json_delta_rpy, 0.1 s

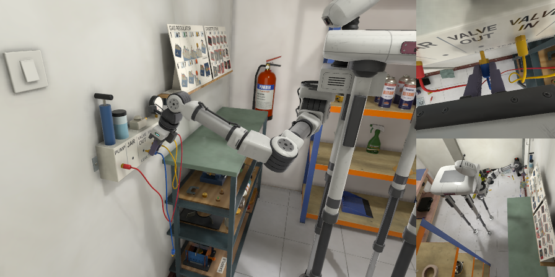R 755 387 975, 49 4 -87, 7 -100 0, 15. Base. Camera 212 1122 1392, 37 -85 -38, -91 -41 1

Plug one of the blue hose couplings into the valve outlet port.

{"arm": {"position": {"x": 3.2, "y": 0.5, "z": -0.6}, "grip": 0.00}}
